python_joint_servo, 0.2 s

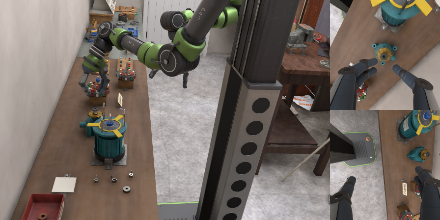R joints -23 -50 141 16 -110 25, 152 -164 1040, 28 11 -95, 96 -4 28, 126, tips 0 -75 146, 12 74 147, -12 74 147. L joints -52 19 73 -40 -87 -98, 449 -144 992, 0 1 -100, 87 49 0, 33, tips 0 25 146, 12 -25 147, -12 -25 147. Torso joints 835. Base. Camera 388 1026 1607, -17 -85 -51, -99 14 9
right.servo_j([-0.396, -0.865, 2.454, 0.276, -1.918, 0.433])
right.gripper.move(0.126)
right.move_thumb(0.000, -0.075, 0.146)
right.move_index(0.012, 0.074, 0.147)
right.move_middle(-0.012, 0.074, 0.147)
left.servo_j([-0.915, 0.340, 1.281, -0.691, -1.525, -1.715])
left.gripper.move(0.033)
left.move_thumb(0.000, 0.025, 0.146)
left.move_index(0.012, -0.025, 0.147)
left.move_middle(-0.012, -0.025, 0.147)
torso.move(0.835)
base.move(0.000, 0.000, 0.000)

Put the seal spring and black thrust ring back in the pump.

right.servo_j([-0.398, -0.865, 2.453, 0.278, -1.917, 0.436])
left.servo_j([-0.915, 0.363, 1.108, -0.701, -1.409, -1.607])
left.gripper.move(0.034)
left.move_thumb(0.000, 0.026, 0.146)
